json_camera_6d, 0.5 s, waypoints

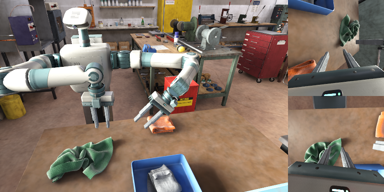R -195 135 800, 1 87 49, 100 -2 2, 40. L -12 133 852, -69 69 23, -70 -55 -46, 60. Base. Camera 1499, 0 -87 -49
{"right": {"position": [-0.195, 0.135, 0.800], "rotation": [-0.025, -0.488, 0.872, 1.000, -0.017, 0.019], "gripper": 0.040}, "left": {"position": [-0.012, 0.133, 0.852], "rotation": [0.193, 0.478, -0.857, -0.696, -0.549, -0.463], "gripper": 0.060}, "base": [0.000, 0.000, 0.000]}

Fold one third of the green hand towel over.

{"right": {"position": [-0.192, 0.135, 0.800], "rotation": [-0.025, -0.488, 0.872, 1.000, -0.015, 0.021], "gripper": 0.040}, "left": {"position": [-0.009, 0.134, 0.853], "rotation": [0.193, 0.478, -0.857, -0.694, -0.551, -0.463], "gripper": 0.060}, "base": [0.001, -0.017, -0.001]}
